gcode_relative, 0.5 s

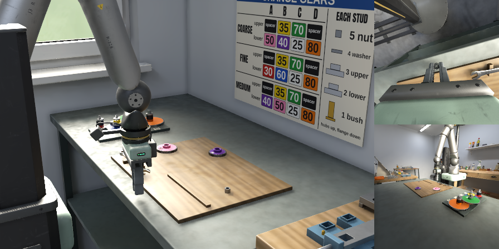R 21 -295 32, 0 0 -100, 98 -19 0, 12. Base. Camera -875 54 506, 84 -45 -32, -48 -88 -1

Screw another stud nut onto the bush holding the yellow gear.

G91 G1 X50.3 Y-13.4 Z55.8 A-0.2 B0.0 C12.2 S0.3
